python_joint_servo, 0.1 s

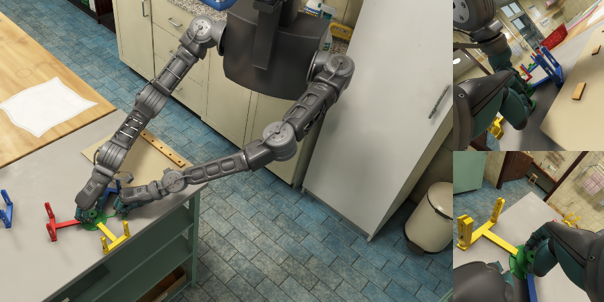R joints 42 21 -25 71 11 -73 34, 715 -297 30, 0 -1 -100, 95 -31 1, 18, tips 1 31 121, 23 59 123, 6 69 123, -10 43 56. L joints 71 -9 -105 45 35 -8 47, 649 -241 10, 34 -32 -89, -50 74 -45, 0, tips 21 -44 80, 17 -47 124, 6 -44 75, -10 -40 67. Torso joints 359. Base. Camera 1269 327 1149, -66 -24 -72, -41 91 8
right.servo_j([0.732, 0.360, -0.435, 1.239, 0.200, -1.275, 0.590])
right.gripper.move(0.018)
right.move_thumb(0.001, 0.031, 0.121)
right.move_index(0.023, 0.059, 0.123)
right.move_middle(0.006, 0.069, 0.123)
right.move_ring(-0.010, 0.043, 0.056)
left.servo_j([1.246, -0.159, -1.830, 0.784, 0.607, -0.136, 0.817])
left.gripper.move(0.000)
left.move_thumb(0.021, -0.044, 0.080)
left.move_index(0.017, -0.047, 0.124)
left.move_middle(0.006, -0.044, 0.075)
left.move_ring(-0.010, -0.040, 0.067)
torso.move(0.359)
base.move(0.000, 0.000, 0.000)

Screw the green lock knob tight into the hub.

right.servo_j([0.696, 0.359, -0.441, 1.232, 0.197, -1.266, 0.604])
right.gripper.move(0.004)
right.move_thumb(0.016, 0.041, 0.121)
right.move_index(0.022, 0.060, 0.124)
right.move_middle(0.006, 0.066, 0.123)
right.move_ring(-0.010, 0.043, 0.057)
left.servo_j([1.229, -0.139, -1.804, 0.819, 0.575, -0.160, 0.816])
left.move_thumb(0.021, -0.044, 0.081)
left.move_index(0.017, -0.046, 0.124)
torso.move(0.358)
